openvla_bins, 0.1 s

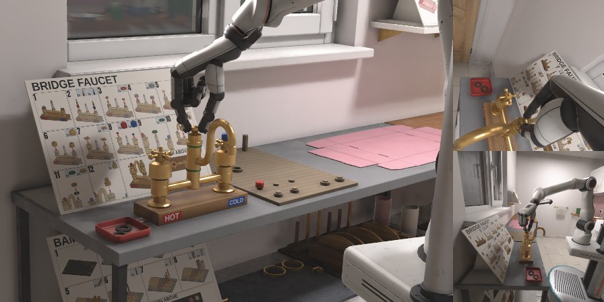R -68 -58 1615, -5 97 25, -100 -7 5, 2, tips 20 50 177, 22 82 178, 10 64 99, -14 59 88, -31 58 80. Base. Camera 559, 4 -96 -26

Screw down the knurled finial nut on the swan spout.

128 128 128 128 128 128 17 127 127 128 128 129 128 128 128 128 128 128 128 128 128 128 128 128 128
